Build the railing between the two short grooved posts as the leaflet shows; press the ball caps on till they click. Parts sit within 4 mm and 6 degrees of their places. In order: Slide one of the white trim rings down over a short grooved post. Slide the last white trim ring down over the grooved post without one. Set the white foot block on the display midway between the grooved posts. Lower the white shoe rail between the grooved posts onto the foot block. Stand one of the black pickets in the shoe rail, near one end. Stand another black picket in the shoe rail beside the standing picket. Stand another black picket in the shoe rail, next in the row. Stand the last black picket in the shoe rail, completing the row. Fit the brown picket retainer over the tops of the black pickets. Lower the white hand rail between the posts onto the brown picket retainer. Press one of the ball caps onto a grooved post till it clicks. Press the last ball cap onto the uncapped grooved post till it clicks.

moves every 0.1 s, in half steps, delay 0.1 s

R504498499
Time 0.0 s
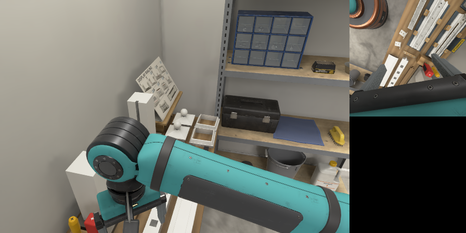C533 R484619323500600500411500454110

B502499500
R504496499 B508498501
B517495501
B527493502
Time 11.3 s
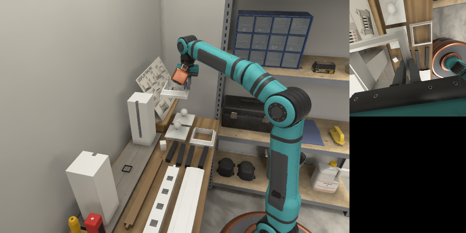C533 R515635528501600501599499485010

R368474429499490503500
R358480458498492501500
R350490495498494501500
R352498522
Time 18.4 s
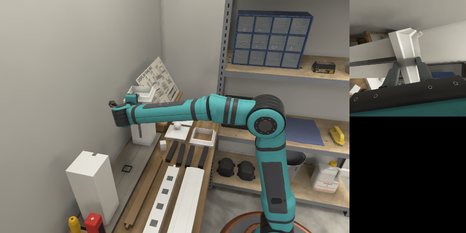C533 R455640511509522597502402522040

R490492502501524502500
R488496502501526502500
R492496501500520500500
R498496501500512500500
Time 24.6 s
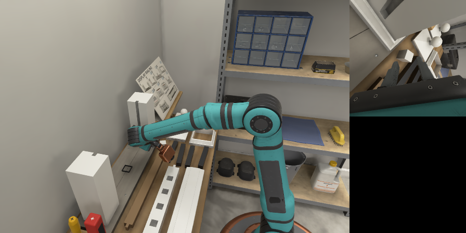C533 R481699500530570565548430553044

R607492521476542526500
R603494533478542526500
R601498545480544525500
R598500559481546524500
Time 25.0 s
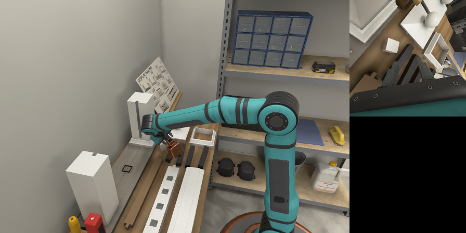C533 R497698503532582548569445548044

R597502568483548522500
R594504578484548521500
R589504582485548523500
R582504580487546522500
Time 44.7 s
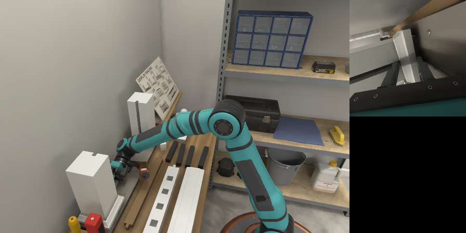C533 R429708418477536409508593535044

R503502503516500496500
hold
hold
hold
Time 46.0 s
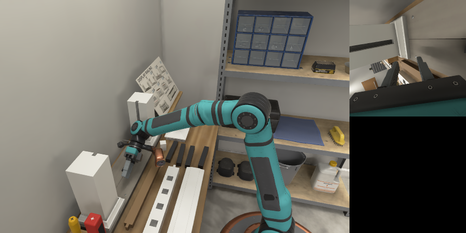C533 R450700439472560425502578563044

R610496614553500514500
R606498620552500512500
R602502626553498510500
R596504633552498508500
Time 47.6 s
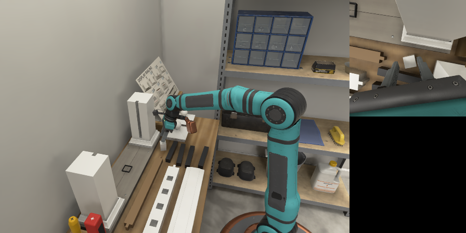C533 R484702509466594494484501599044

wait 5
R499498498
hold
hold
R502520499501500502506
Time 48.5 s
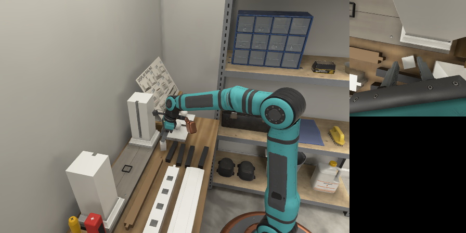C533 R483703510466594495485500599044

R504544499
R504566499
R504570499
R502552499
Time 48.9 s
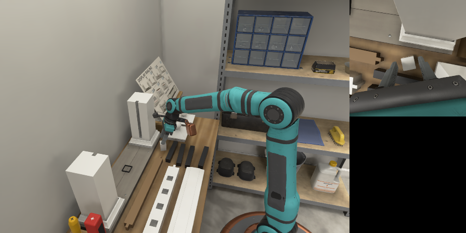C533 R483709509466594495485500599050

hold
hold
hold
hold
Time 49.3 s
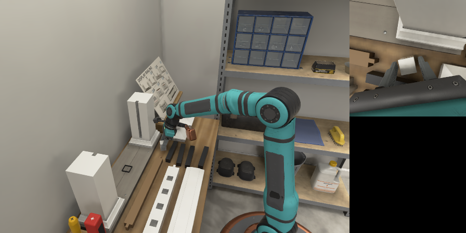C533 R483715509466594495485500599050

R502498499500500500460
R502498499500500500460
R502498499500500500460
R502498499500500500490
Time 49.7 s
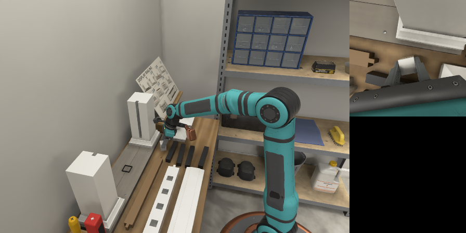C533 R483715509466594495485500599034

R502492499500500500490
R504460499500500500490
R509426495500498500500
R514402480500490500500
R515402460500480500500
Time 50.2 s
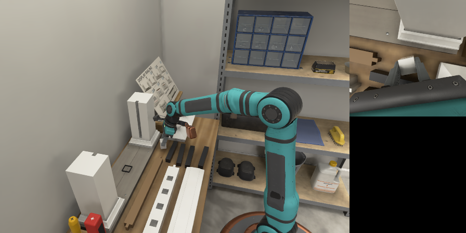C533 R484707509466594494484500599034

R503426435500466500500
R489454416500458500500
R476478404500450500500
R468490399500448500500
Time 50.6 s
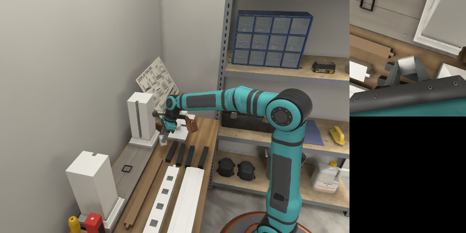C533 R483698498468594488465500594034

R463498398498448501500
R463500398498448501500
R461502399498448501500
R461504399498448501500
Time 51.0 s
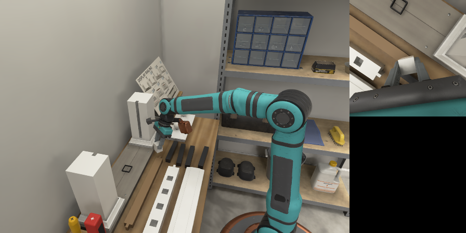C533 R478698483473594480441500581034

R459504400498448501500
R458506402500448500500
R455504404500448500500
R452504409500448500500
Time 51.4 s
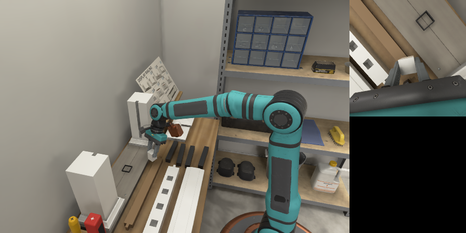C533 R471700468479594473421500561034

R446502414498448501500
R438504423498448501500
R419502445498452501500
R402498473498456501500
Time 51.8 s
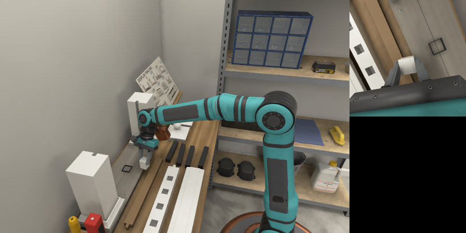C533 R461701456488594468407500538034

R388496515498468501500
R387498546
R410516551
R439532543
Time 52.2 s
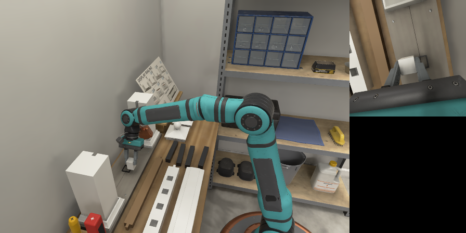C533 R445701460493594466403501524034

R468532523501500502500
R487520511
hold
hold
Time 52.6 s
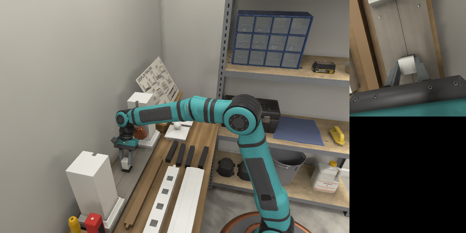C533 R440705463492594466403500524034

hold
R502504499
R504510499
R504516499
R504518499
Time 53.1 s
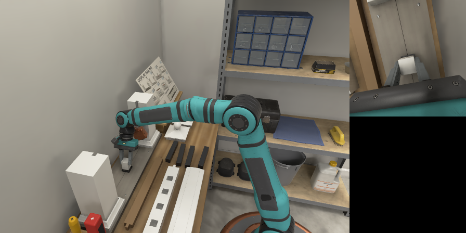C533 R441707463492594466403500524034

R502514499
R502510499
hold
hold
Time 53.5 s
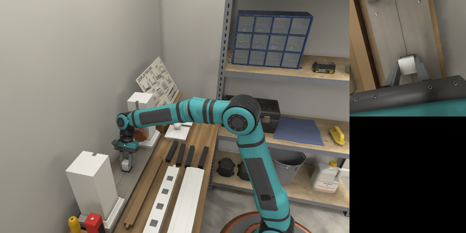C533 R441709463492594466403500524034

hold
R502498499500500500540
R502496499
hold
R502486499
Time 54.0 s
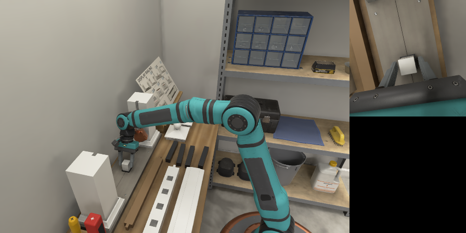C533 R440709463492594466403500524071

R504454499
R505420492504500500500
R522410468510498498500
R543424439518498497500
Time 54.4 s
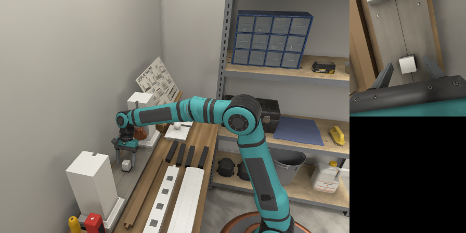C533 R441703462492594467403500524074

R566452415522500496500
R585476403524500495500
R598492403523500493500
R604500402521500494500
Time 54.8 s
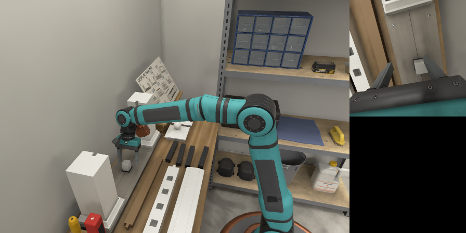C533 R450696450494597478403500524074

R605506404519498495500
R607508405519498495500
R609510409518498495500
R611514410518500495500
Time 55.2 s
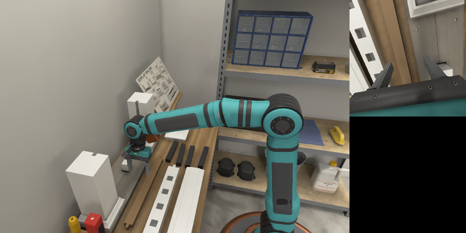C533 R465697436497599488403500523074

R611516410516500496500
R608522414514500497500
R594536427512500498500
R575550444509500496500
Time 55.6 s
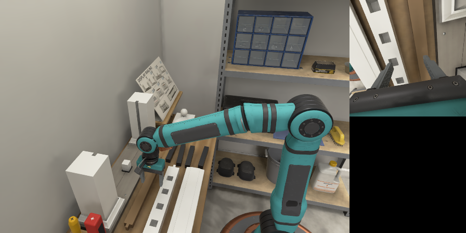C533 R482700422499600497403500524074

R548544464506500498500
hold
R512510493
hold
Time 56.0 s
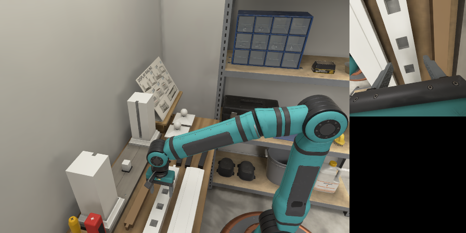C533 R489706417500600500403500524074

hold
R502498499
R502502499
R501522497
R501546497
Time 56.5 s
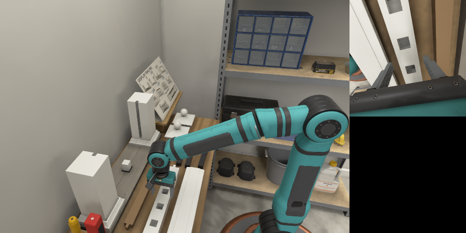C533 R489707417500600500403500524074

R501566497
R502570499
R502552499
hold
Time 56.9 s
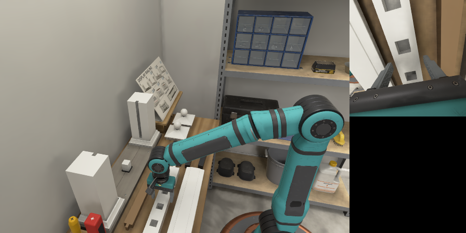C533 R489716416500600500403500524074

R504512499
hold
hold
hold
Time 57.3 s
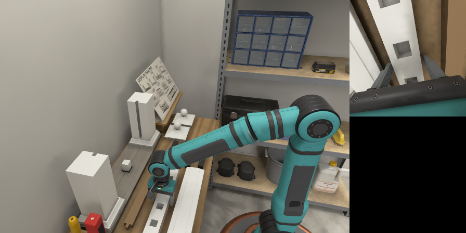C533 R489719416500600500403500524074

R502496499500500500460
R502496499500500500460
R502496499500500500460
R500498500500500500490
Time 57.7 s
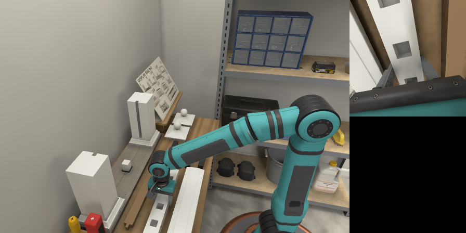C533 R489719416500600500403500524058

R501492502500500500490
R500460504500500500490
R495422510
R487384527
R478362543
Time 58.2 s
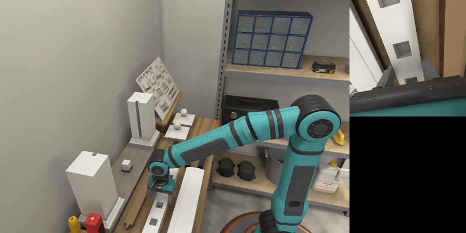C533 R489713417500600500403500524058

R468354555
R465352560
R465352560
R465352559
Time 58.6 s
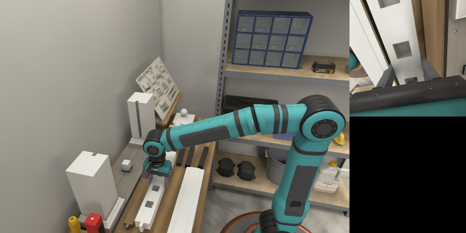C533 R484692425500600500403500523058

R466350558
R466350556
R466352556
R464354557
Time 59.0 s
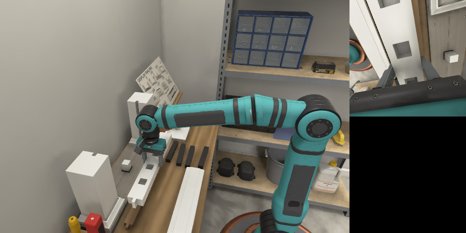C533 R479671434500600500403500523058

R458356559
R453360563
R440368566
R426380569
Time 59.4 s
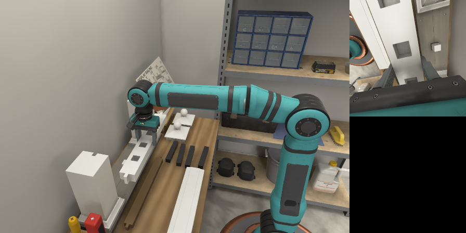C533 R472649443500600500403500523058

R408404574
R392430576
R379458576
R376480573
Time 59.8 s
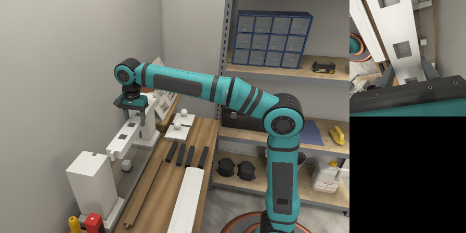C533 R458635454501600500403500523058

R397508556
R429530538
R463532521
hold
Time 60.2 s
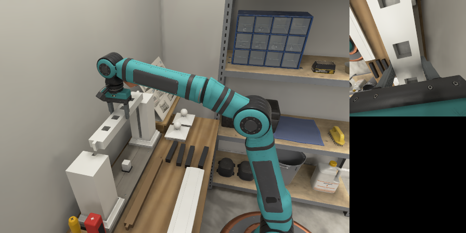C533 R442637463501600500403501523058

hold
hold
hold
hold
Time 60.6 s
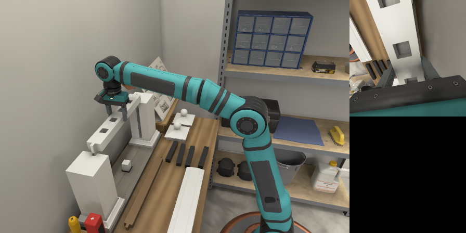C533 R440640464500600500403500524058

R504494499
hold
R506494498
hold
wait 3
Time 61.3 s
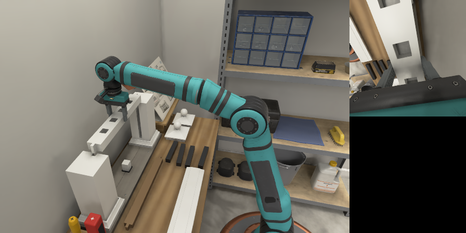C533 R441640464500600500403500524058

R504498499
R504504499498502501500
R504512499
R503520501
R503530501
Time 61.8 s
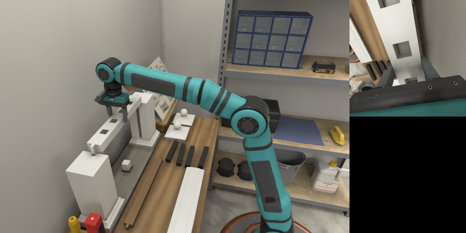C533 R441642464500600499403500524058

R503542501
R504568499
R504592499
R504614499
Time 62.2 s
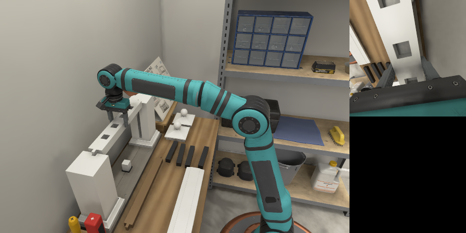C533 R441651464500600499403500524058

R504622499
R504624499
R504624499
R504624499
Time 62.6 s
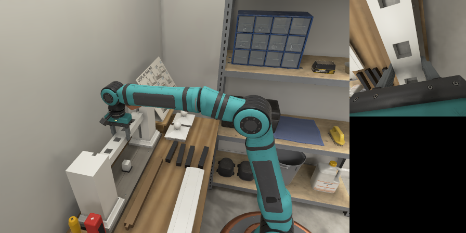C533 R441671464500600499403500524058

R504626499
R504626499
R502622499
R502596499
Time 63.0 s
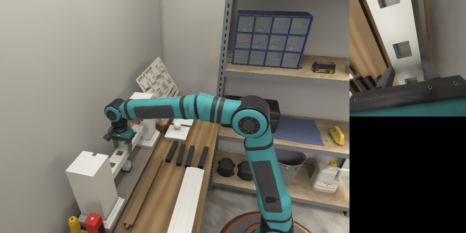C533 R441691464500600499403500524058

R502566499
R504532500
hold
R504500500
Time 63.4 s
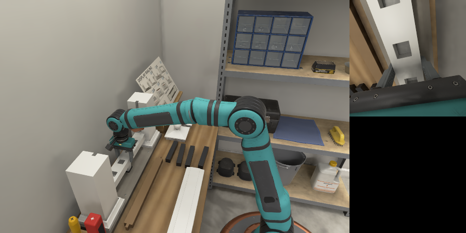C533 R441701464500600500403500524058

hold
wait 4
R500494500
hold
hold
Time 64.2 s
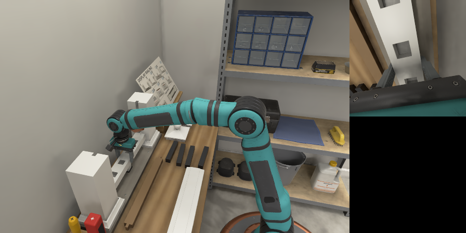C533 R441701464500600500403500525058

hold
hold
R502496499500500500512
hold
R504494499
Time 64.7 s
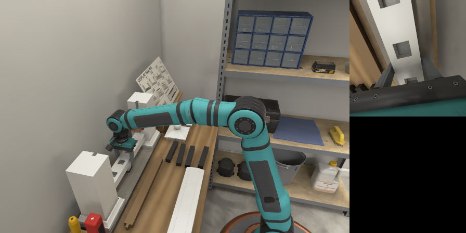C533 R441700464500600500403500524070

R504488499
R504454499
R510418498
R540398493
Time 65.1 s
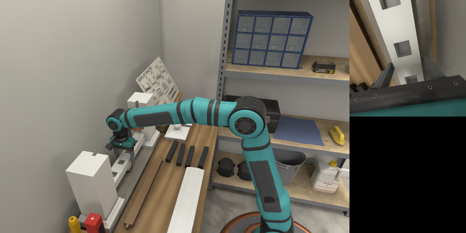C533 R441696464500600500403500524070

R575402488
R608422484498500501500
R628442487496498501500
R636468502494498502500
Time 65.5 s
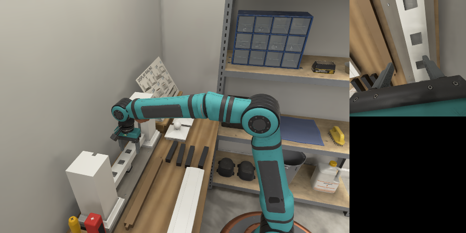C533 R454683462500600499403500524070

R639492517491496504500
R636518536486496503500
R629536547484496504500
R623550558482496503500
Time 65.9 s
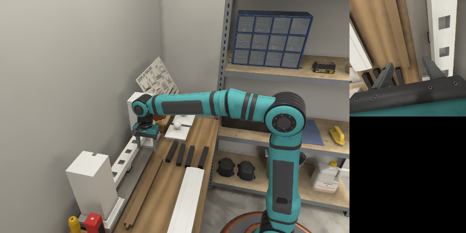C533 R474684466498600493403499522070

R616558563482496503500
R613560566482496503500
R612562568482496503500
R611560571482494503500
